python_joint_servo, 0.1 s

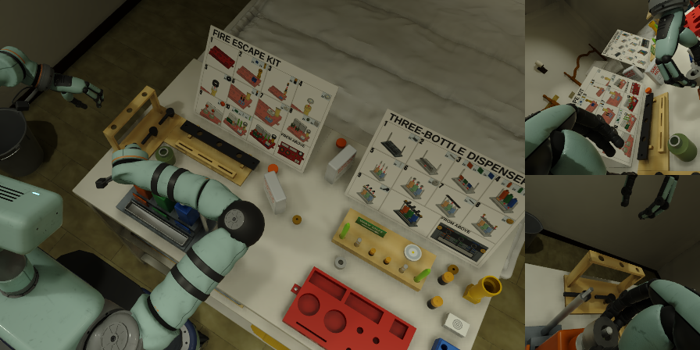R joints 114 43 -81 117 90 -68 84, 432 73 187, -3 4 -100, 71 71 1, 24, tips 13 20 104, 21 57 105, 5 56 105. L joints 77 101 -50 117 134 -54 -1, 491 252 265, 14 -16 -98, -63 75 -21, 27, tips 12 -20 104, 20 -58 105, 5 -59 105. Torso joints 171. Base. Camera 159 -490 1192, 38 24 -89, 54 -84 0
right.servo_j([1.982, 0.749, -1.413, 2.049, 1.567, -1.195, 1.464])
right.gripper.move(0.024)
right.move_thumb(0.013, 0.020, 0.104)
right.move_index(0.021, 0.057, 0.105)
right.move_middle(0.005, 0.056, 0.105)
left.servo_j([1.349, 1.763, -0.868, 2.045, 2.334, -0.942, -0.017])
left.gripper.move(0.027)
left.move_thumb(0.012, -0.020, 0.104)
left.move_index(0.020, -0.058, 0.105)
left.move_middle(0.005, -0.059, 0.105)
torso.move(0.171)
base.move(0.000, 0.000, 0.000)

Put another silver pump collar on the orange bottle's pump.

right.servo_j([1.971, 0.746, -1.418, 2.054, 1.548, -1.193, 1.473])
right.gripper.move(0.009)
right.move_thumb(0.015, 0.040, 0.098)
right.move_index(0.019, 0.045, 0.102)
right.move_middle(0.005, 0.048, 0.102)
left.move_thumb(0.012, -0.019, 0.104)
